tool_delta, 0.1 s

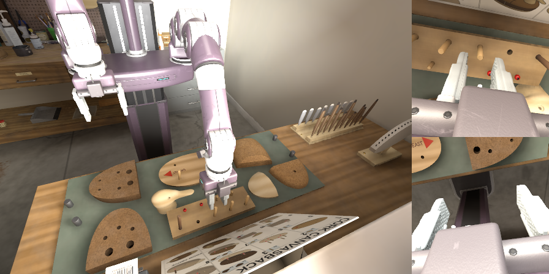R -290 332 484, 0 100 0, -93 0 -37, 94. L 55 527 308, 5 99 -12, -93 0 -36, 34. Base. Camera 644, 3 65 76, 100 -4 0

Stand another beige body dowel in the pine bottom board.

R500500500500500500500 L500500500500501500500 B500500500
